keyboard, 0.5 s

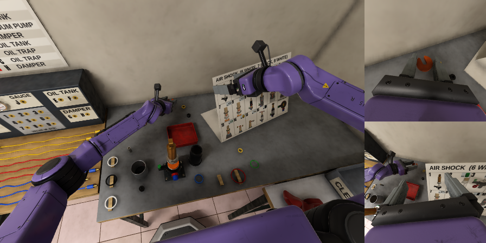R 157 363 440, -48 62 62, 79 0 61, 94. L -60 581 573, 33 50 80, 93 0 -38, 41. Base. Camera 651, 0 80 60, 100 0 0

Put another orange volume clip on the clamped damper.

R> w1 L> x6 B -35 0 0.0
